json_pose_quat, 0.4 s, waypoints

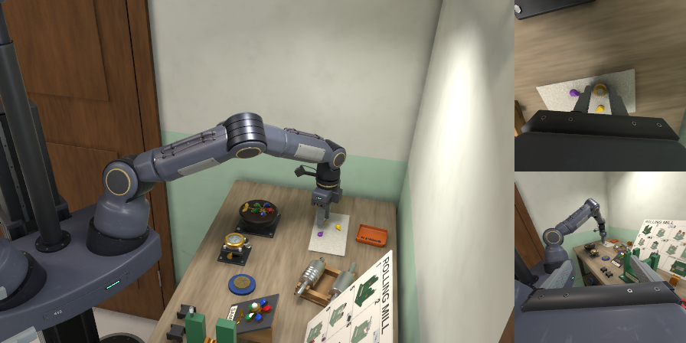R 381 -184 277, -7 100 -7, 100 7 -1, 110. L 340 674 30, 0 0 -100, -31 95 0, 33. Camera 1036 -245 876, -63 58 -52, 67 74 2
{"right": {"position": [0.381, -0.184, 0.277], "rotation": [0.501, -0.503, -0.531, -0.462], "gripper": 0.110}, "left": {"position": [0.340, 0.674, 0.030], "rotation": [0.002, -0.158, 0.988, 0.000], "gripper": 0.033}}

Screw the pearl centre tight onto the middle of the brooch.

{"right": {"rotation": [0.501, -0.503, -0.531, -0.463]}, "left": {"position": [0.340, 0.674, 0.029], "rotation": [0.002, -0.158, 0.987, 0.000], "gripper": 0.016}}
